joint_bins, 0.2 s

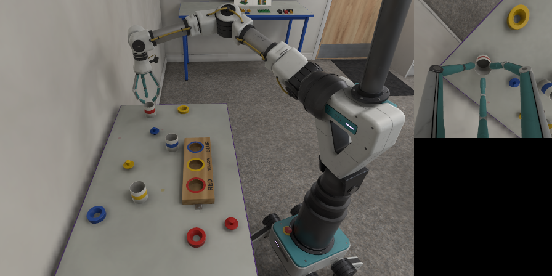R joints -27 115 22 74 115 -78 -96, 554 -683 93, 0 0 -100, 0 100 0, 41, tips 0 -29 198, 22 13 197, -22 13 197. Torso joints 199. Base. Camera 667 403 745, -27 -71 -65, -94 35 0

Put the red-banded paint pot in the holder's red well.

128 128 128 128 128 128 128 92 128 128 128 128 128 128 128 128 128 128 128 128 128
